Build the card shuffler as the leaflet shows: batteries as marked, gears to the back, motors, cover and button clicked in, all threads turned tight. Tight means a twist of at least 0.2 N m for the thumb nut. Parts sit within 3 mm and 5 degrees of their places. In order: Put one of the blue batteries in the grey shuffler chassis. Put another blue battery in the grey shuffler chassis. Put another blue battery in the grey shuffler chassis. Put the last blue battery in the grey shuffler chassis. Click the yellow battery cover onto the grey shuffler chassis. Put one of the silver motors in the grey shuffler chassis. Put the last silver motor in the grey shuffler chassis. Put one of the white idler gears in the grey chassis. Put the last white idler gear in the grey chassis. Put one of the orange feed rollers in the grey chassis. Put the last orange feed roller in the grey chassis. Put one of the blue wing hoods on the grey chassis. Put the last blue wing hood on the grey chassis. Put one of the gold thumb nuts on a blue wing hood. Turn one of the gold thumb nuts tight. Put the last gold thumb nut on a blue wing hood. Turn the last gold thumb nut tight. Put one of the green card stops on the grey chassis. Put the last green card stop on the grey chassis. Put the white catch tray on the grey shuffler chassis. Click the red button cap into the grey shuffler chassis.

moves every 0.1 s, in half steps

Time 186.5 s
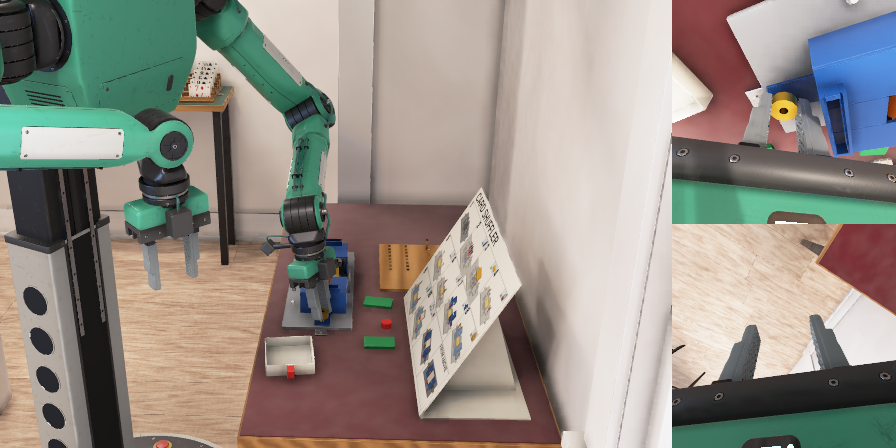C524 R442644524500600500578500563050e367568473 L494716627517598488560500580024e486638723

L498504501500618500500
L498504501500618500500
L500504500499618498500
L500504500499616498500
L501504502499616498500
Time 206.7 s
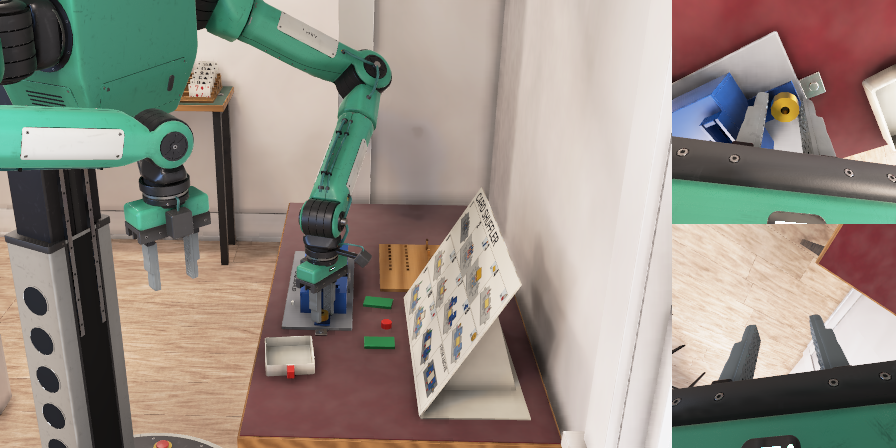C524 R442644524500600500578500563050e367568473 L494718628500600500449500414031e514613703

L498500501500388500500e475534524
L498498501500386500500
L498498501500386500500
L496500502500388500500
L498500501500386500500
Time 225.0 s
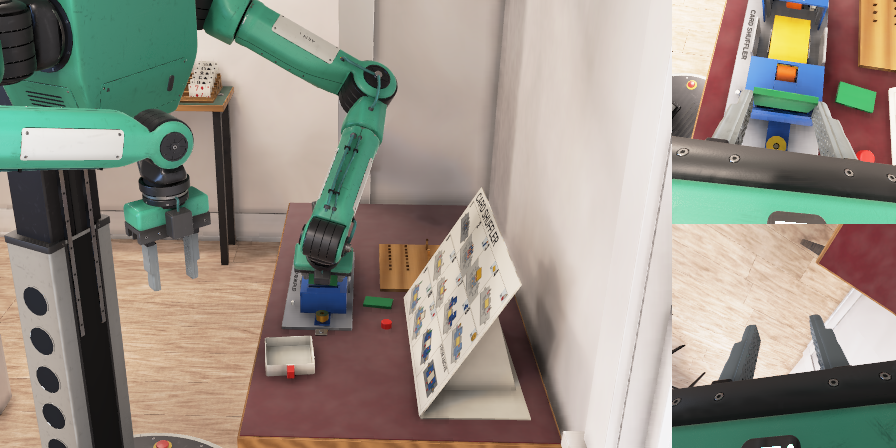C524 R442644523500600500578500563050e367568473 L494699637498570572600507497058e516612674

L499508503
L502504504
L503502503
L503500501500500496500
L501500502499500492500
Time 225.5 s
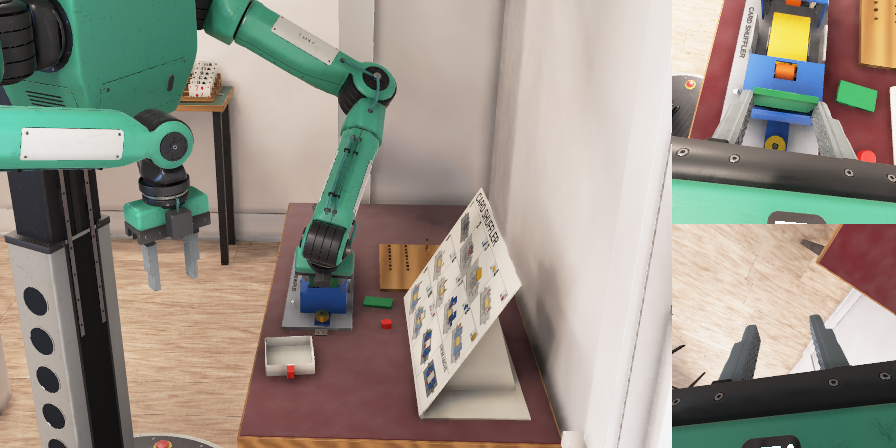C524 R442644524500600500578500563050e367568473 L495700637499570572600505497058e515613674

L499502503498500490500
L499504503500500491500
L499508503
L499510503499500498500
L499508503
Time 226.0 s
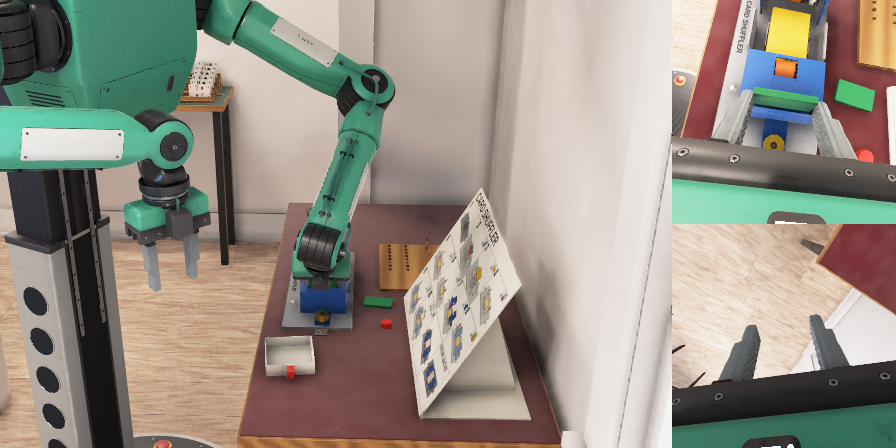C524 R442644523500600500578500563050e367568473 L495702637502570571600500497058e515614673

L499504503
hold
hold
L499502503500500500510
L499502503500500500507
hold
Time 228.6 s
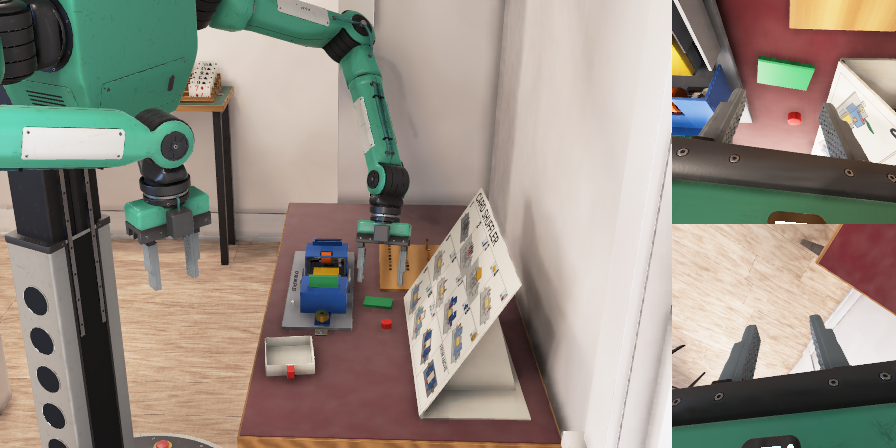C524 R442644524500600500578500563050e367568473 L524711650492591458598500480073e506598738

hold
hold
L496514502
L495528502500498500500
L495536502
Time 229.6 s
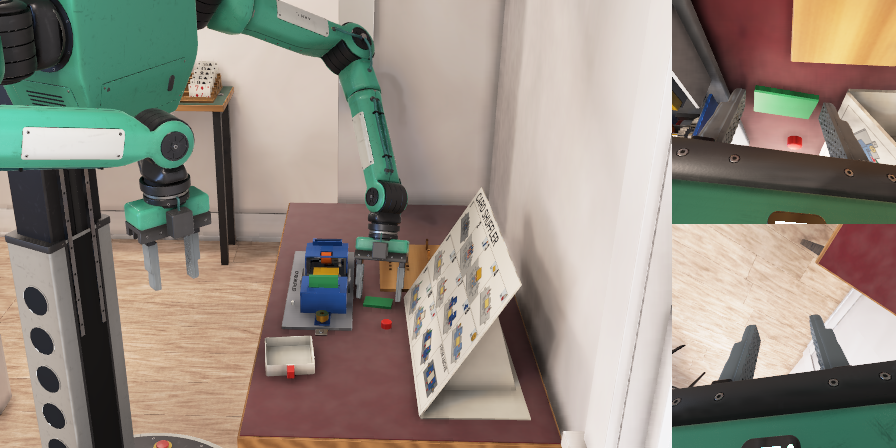C524 R442644524500600500578500563050e367568473 L523720650492591458598500481073e505604734

L498500501500500500460
L498498501500500500460e508496492
L498498501500500500490e508496492
L500494500500500500490e503498497
L498482501500500500490
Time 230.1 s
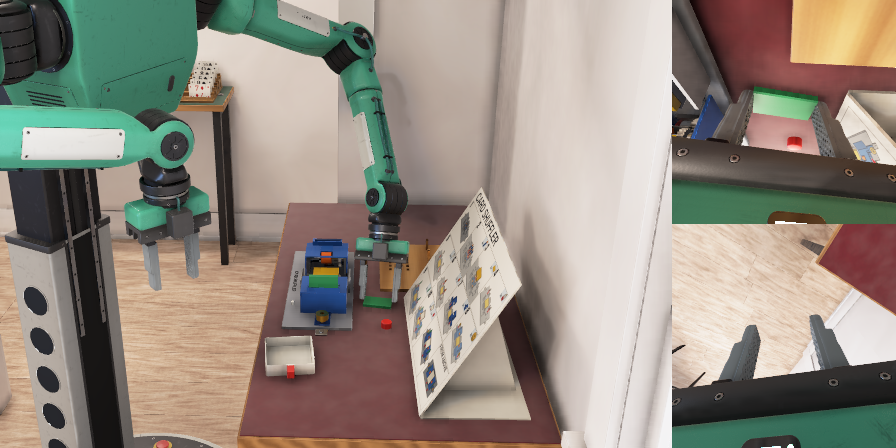C524 R442644524500600500578500563050e367568473 L523721650492591458598500481058e506604734

L497462503503500501500
L490442513521496508500
L484428524543490514500
L475436542564488518500
L463448560582488517500
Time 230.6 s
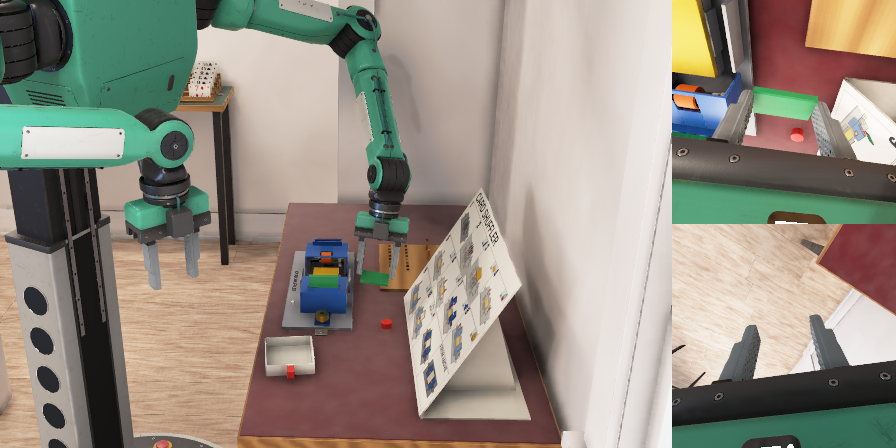C524 R442644524500600500578500563050e367568473 L520707656486598484599513489058e510594734

L450460576591490513500e545484428
L444466586595494507500e544494415
L435470592595500498500e535512410
L431470596594506492500e527524407
L433474592586512487500
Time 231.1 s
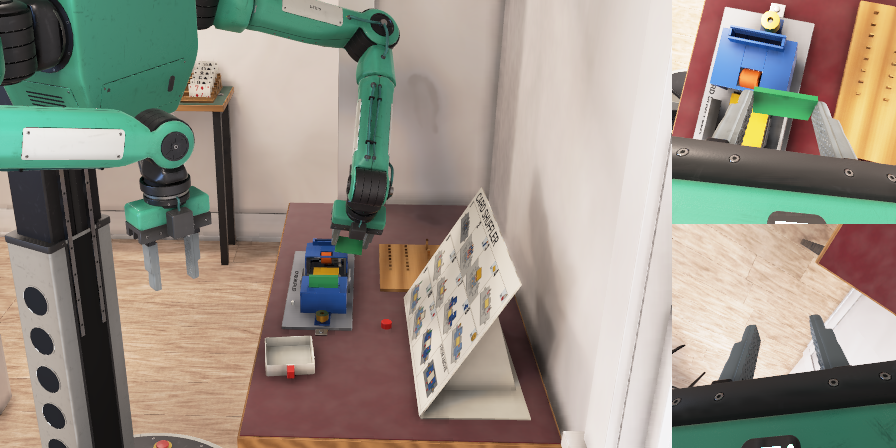C524 R442644524500600500578500563050e367568473 L506698678485578561599515506058e519594714

L439478581573514483500
L452488560555514485500
L466494543536512488500
L479500527521508493500
L489504514511504495500
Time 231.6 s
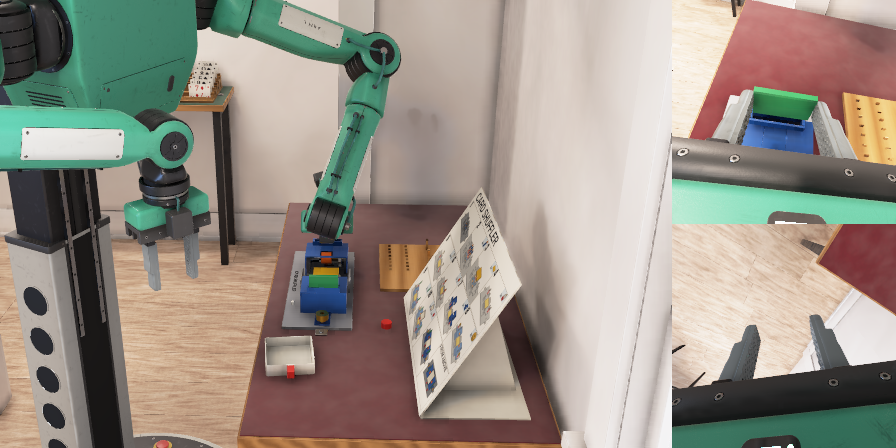C524 R442644524500600500578500563050e367568473 L496695693501544590600501498058e519603702

L494506507
L497506503
hold
hold
hold
L501502502498502501500
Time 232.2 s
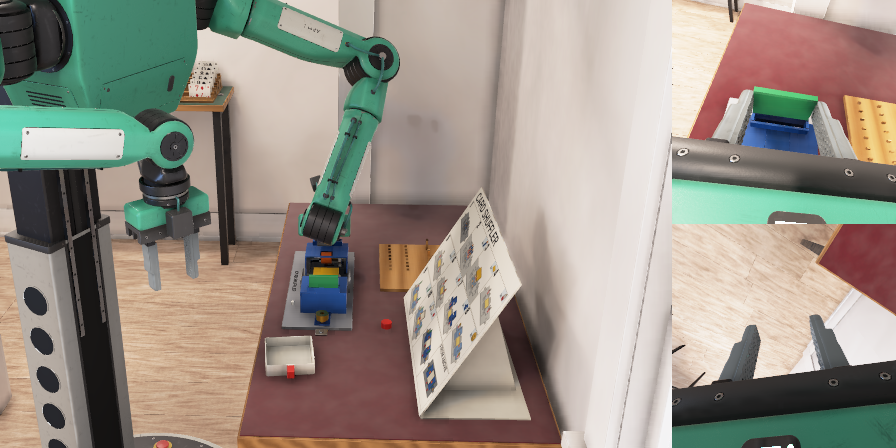C524 R442644524500600500578500563050e367568473 L495696694502542591600500498058e518605701

L503504501
L501504502497502503500
L499504503499500507500
L499508503500500509500
L498512501500500509500
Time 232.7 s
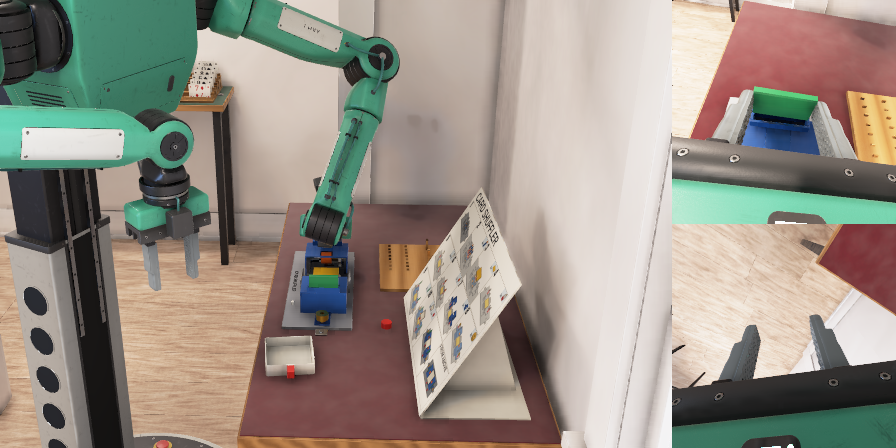C524 R442644524500600500578500563050e367568473 L495698694501543590600505497058e518605701

L500510500
L500508500
L501506502
L503502503
L501500502500500496500
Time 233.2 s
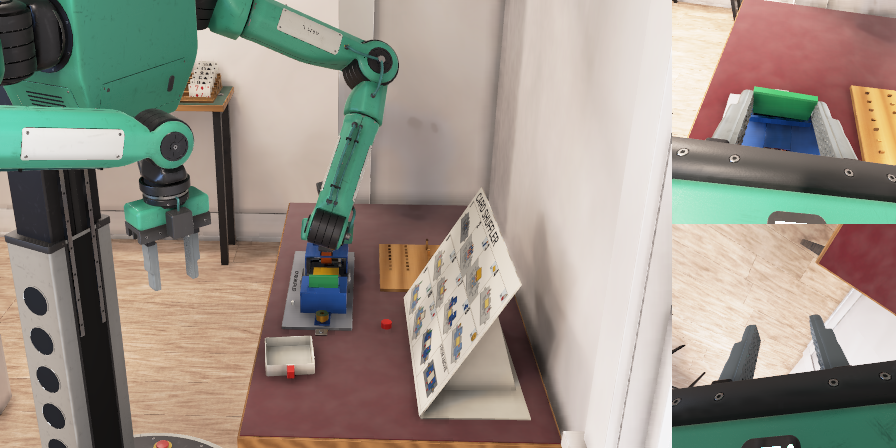C524 R442644524500600500578500563050e367568473 L496700694500544590600507497058e518606701

L501500502500500491500e502498490
L499504503500500491500
L498504501499500492500
L498508501
L498508501
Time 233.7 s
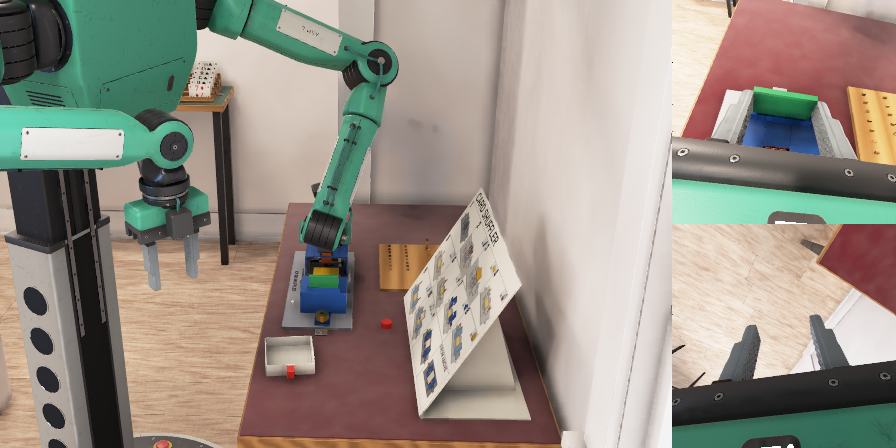C524 R442644524500600500578500563050e367568473 L496701693503544590600501497058e518607699

L499508503
L499506503
hold
hold
hold
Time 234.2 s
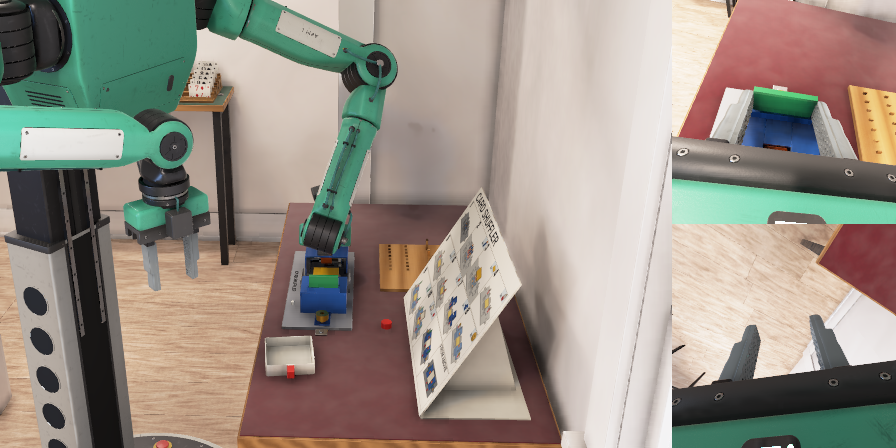C524 R442644524500600500578500563050e367568473 L495702693503543590600500497058e517608699

L499502503500500500510
L499502503500500500508
hold
hold
L498488501
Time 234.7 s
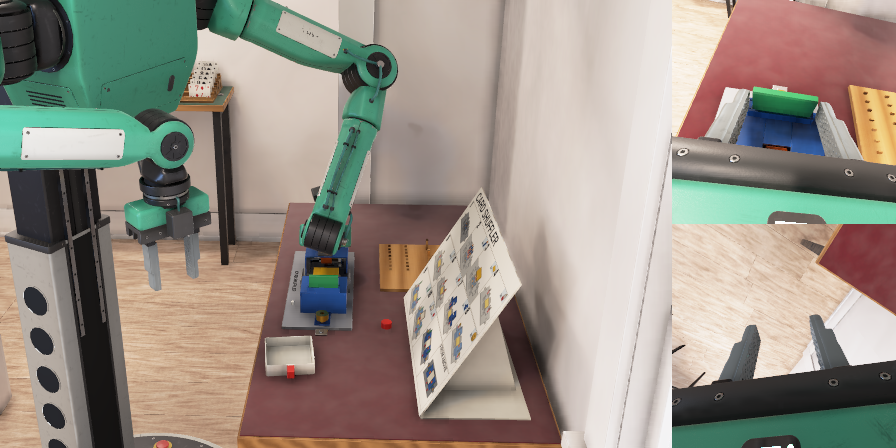C524 R442644524500600500578500563050e367568473 L496702694503543590600500497066e517608699

L498472501
L495458483494500501500
L492448451487500499500
L488454418478500499500
L484470387469498498500e513480466
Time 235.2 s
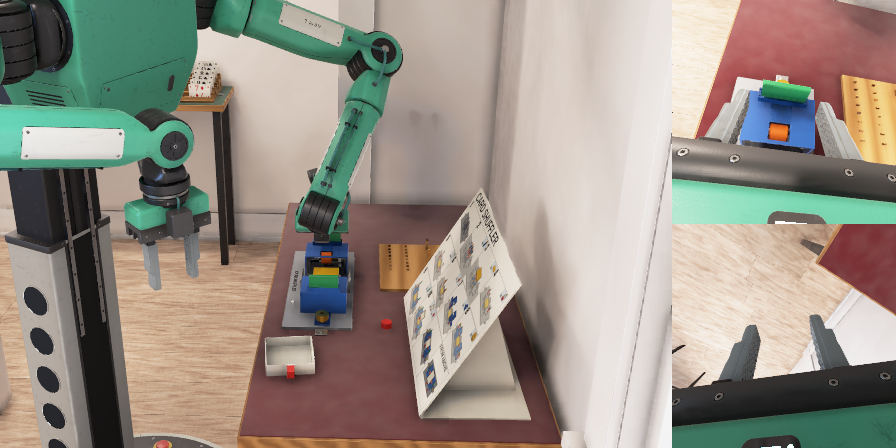C524 R442644524500600500578500563050e367568473 L494692681503554584600499497066e520602700

L481486371464498498464e512490451
L480496365462498499500e506500449
L482504364461496502500e502508449
L483508366461496500500e499510448
L483512366461496500500e497512447
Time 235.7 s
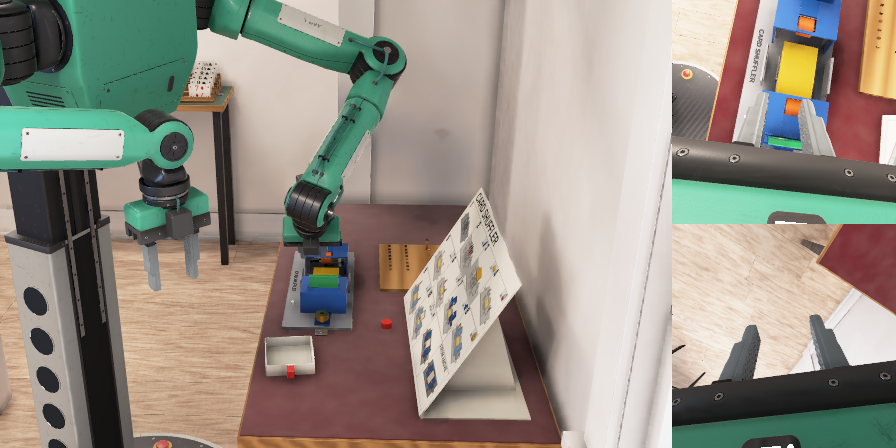C524 R442644524500600500578500563050e367568473 L489692644501580560600499500030e521602686

L482516364461496500500
L482518364461496500500
L481520362460496498500
L483524366460494498500e483526446
L484526367460494498500e480526445
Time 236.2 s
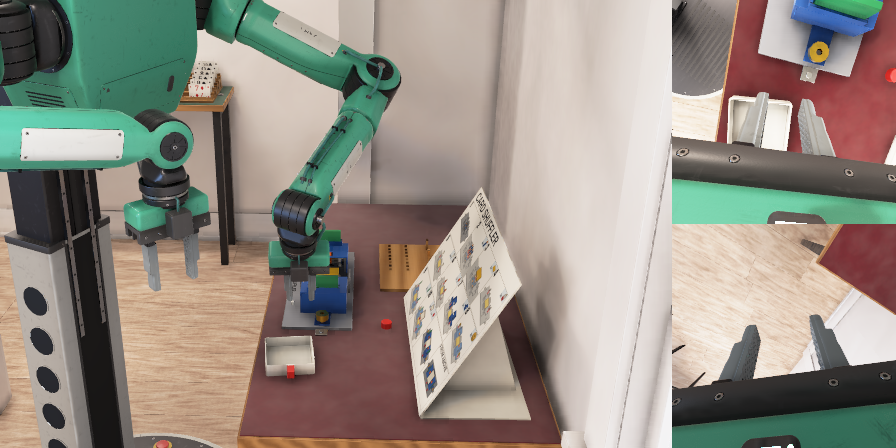C524 R442644523500600500578500563050e367568473 L484697607500596529600499505030e517608672

L484530369462494499500e475532448
L484532374462494499500e471536449
L488534396469496498500e472534460
L491532425475496498500e476528469
L494528457484498498500
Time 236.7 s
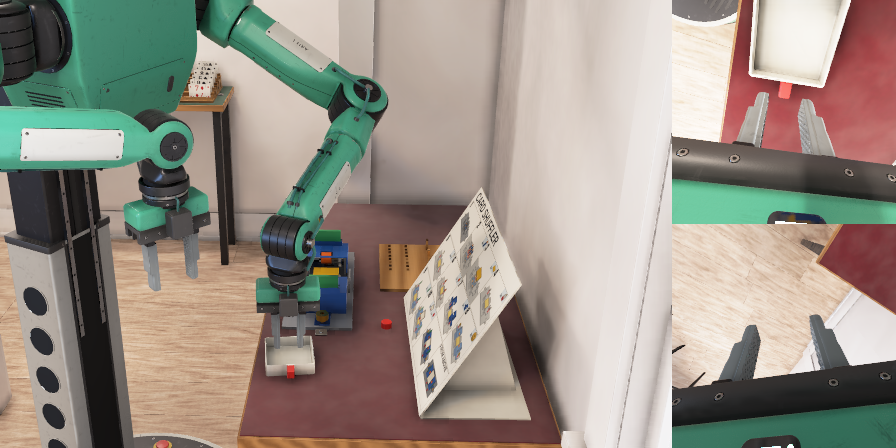C524 R442644523500600500578500563050e367568473 L480706579500600502600500509030e511616659

L498522481
L499518494496500500500
L498512501
hold
L502500504
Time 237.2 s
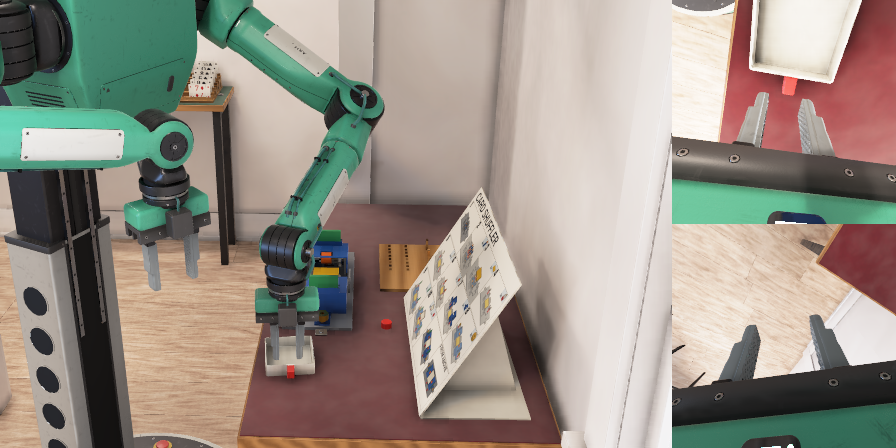C524 R442644524500600500578500563050e367568473 L480709578500600500600500509030e509619658

hold
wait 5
L497498503
hold
hold
hold
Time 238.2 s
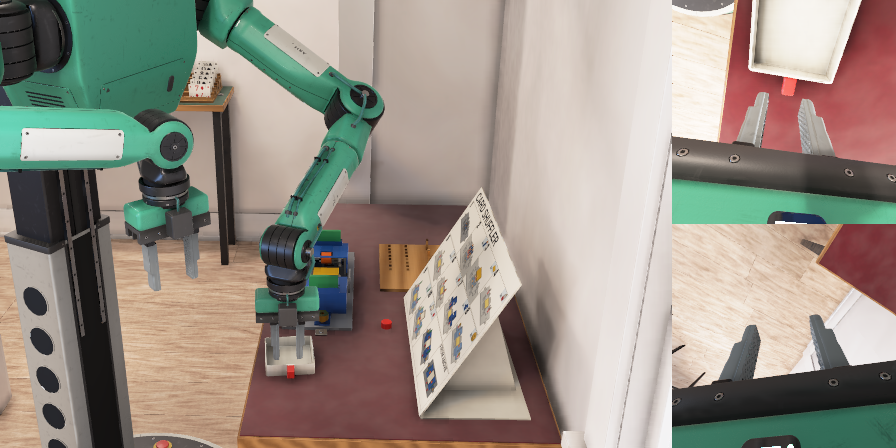C524 R442644523500600500578500563050e367568473 L480709578500600500600500509030e509619659

L502514505
L505530507
L505536507
L502536504
L500526504
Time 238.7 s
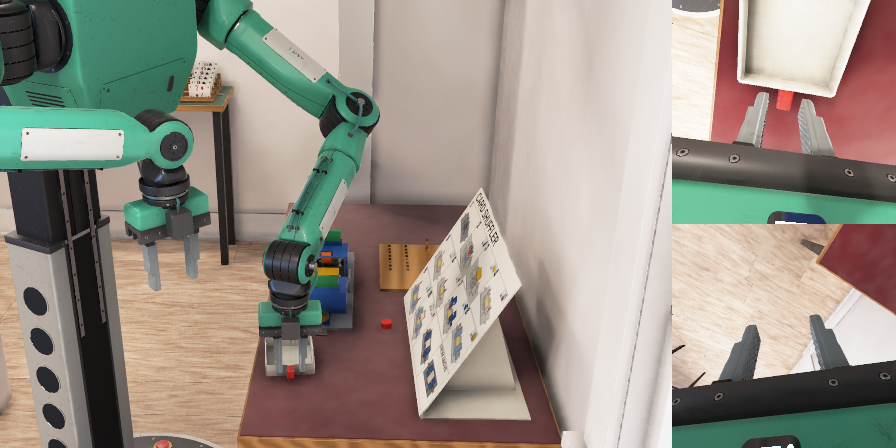C524 R442644523500600500578500563050e367568473 L481717578500600500600500509030e506622658

L499516503
L499508503
L499504503500500500470
hold
hold
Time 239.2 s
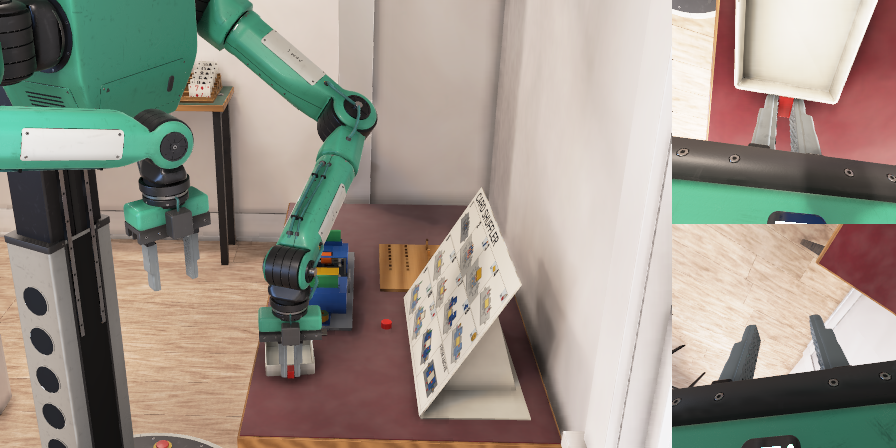C524 R442644523500600500578500563050e367568473 L481719579500600500600500509013e505623658

hold
L499496503
L499482503
L501462502
L503434512498506501500e531462515
L503412527498516505500
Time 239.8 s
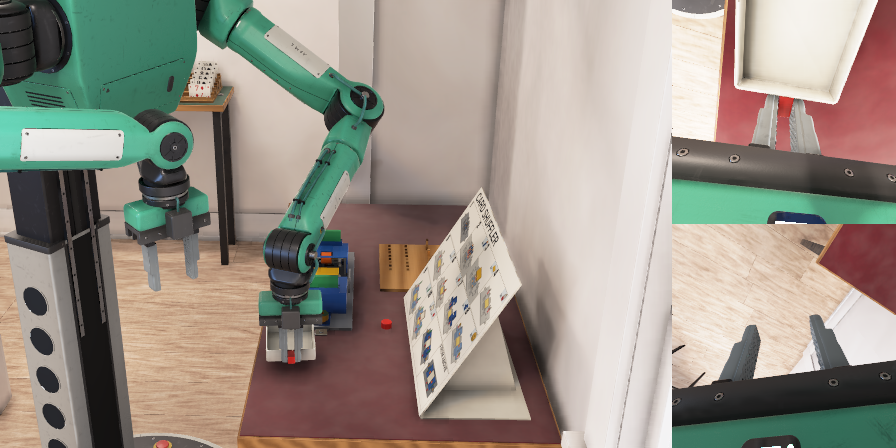C524 R442644523500600500578500563050e367568473 L481709580499600499600501506013e509619660

L506406554496534511500
L509414581493552514500
L509432601496562515500
L507446615497568514500e533438595
L502460624500570509500e523442593
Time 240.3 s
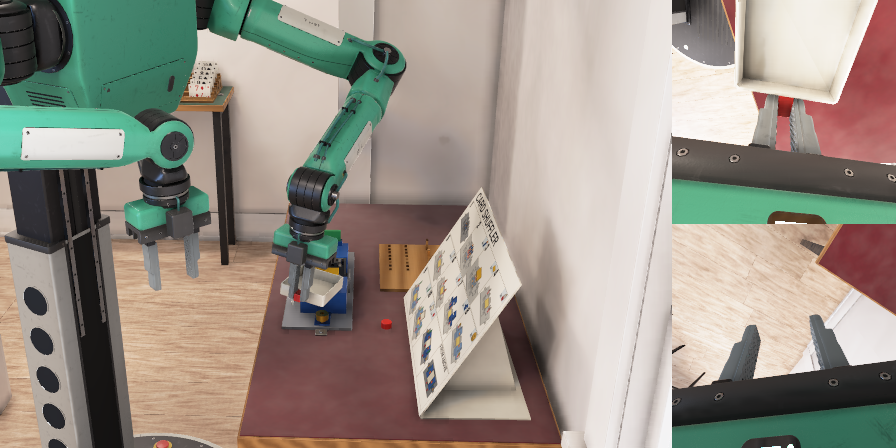C524 R442644524500600500578500563050e367568473 L484690604487599499589512456013e520603682

L500470624501570506500e514448588
L497480628502568504500e507452586
L495488629502568499500
L492494628500566496500
L491500628497566493500
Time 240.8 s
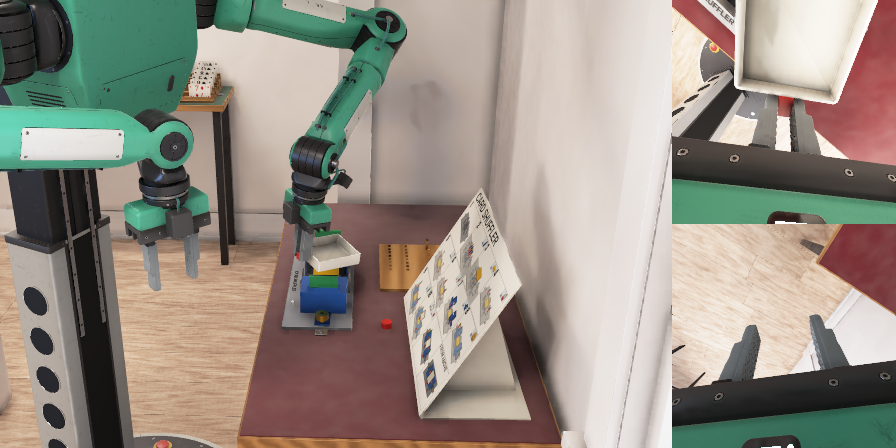C524 R442644524500600500578500563050e367568473 L483686637488599507546511412013e522591707

L487510626494562492500
L485520620493560490500e464488603
L484532608491552489500e451506602
L483542590490542491500e441520600
L488542558493526494500e456522565
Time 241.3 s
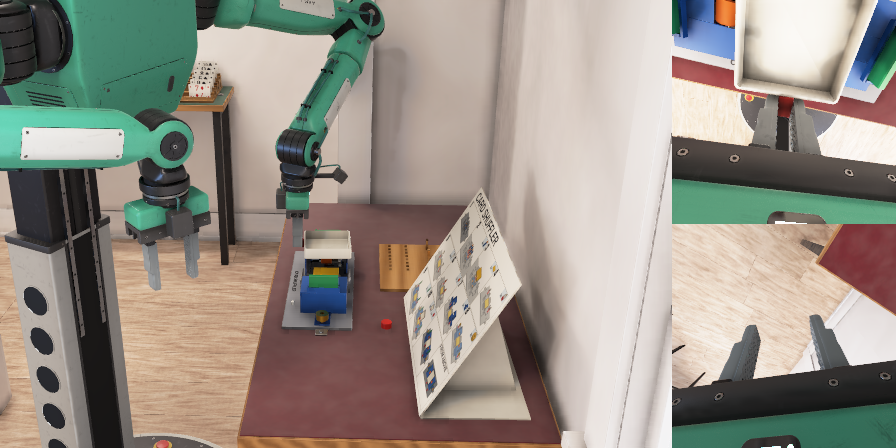C524 R442644524500600500578500563050e367568473 L479695665498600502502502400013e511590735

L494540531496514495500e480516524
L496530511
L498520501
L499510498
L498506501
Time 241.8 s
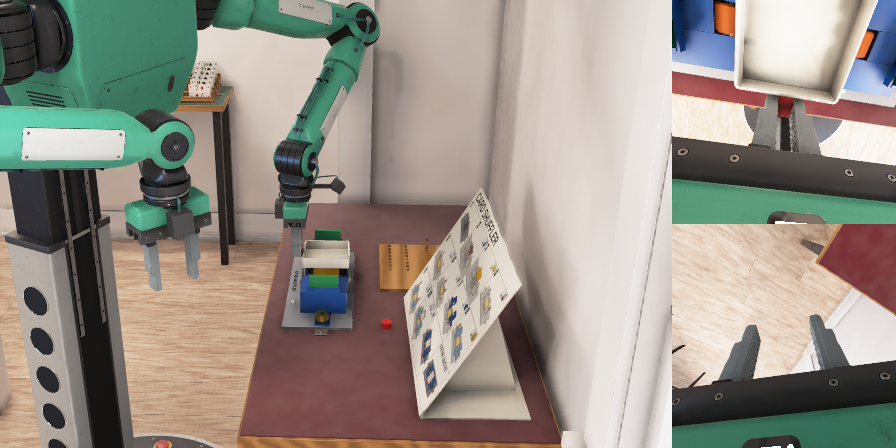C524 R442644524500600500578500563050e367568473 L479701667500600500498500400013e508593737

hold
hold
hold
hold
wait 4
L495512498499500503500
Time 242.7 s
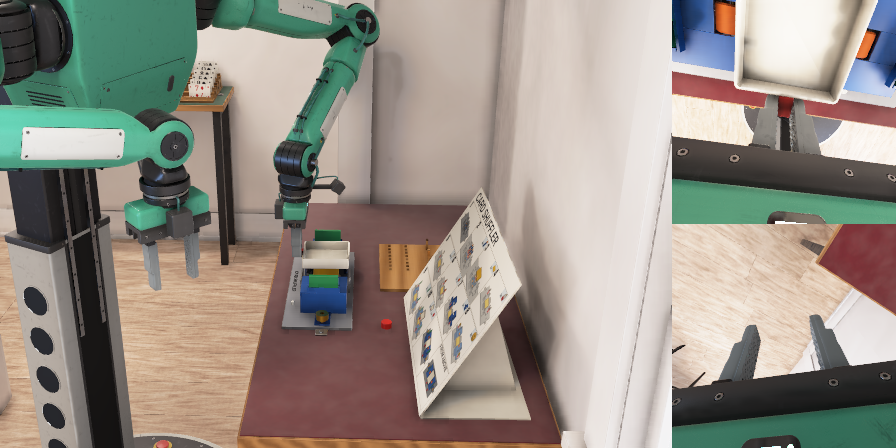C524 R442644524500600500578500563050e367568473 L479701667500600500498500400013e508594737

L490524498499500507500
L493528499501500506500
L498526501501500506500
L498520501
L498512501
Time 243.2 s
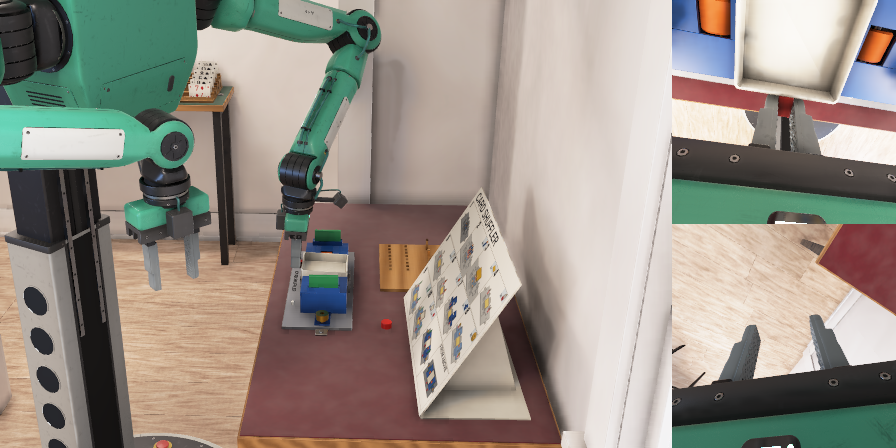C524 R442644524500600500578500563050e367568473 L478708666494600500498500400013e509597734

L496506502500500500500
L499504503
L503502501
L506500499
L504504500498500496500
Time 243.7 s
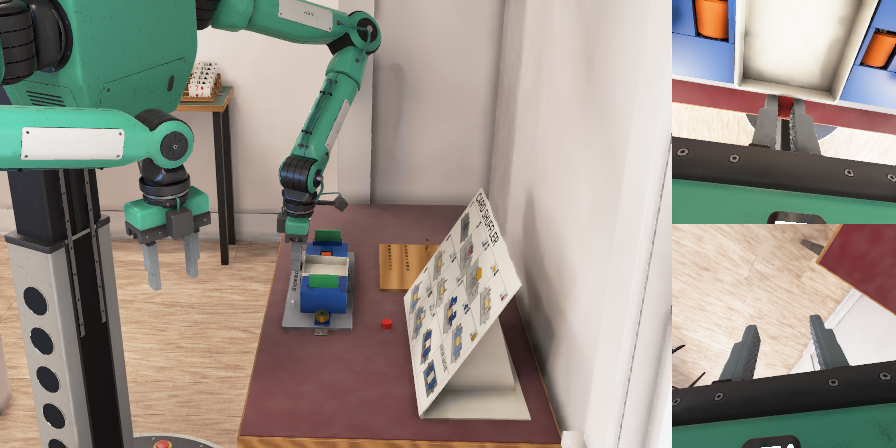C524 R442644524500600500578500563050e367568473 L479709667494600500498500400013e509597733

L498508501499500492500
L496510502500500491500
L494508501499500494500
hold
hold
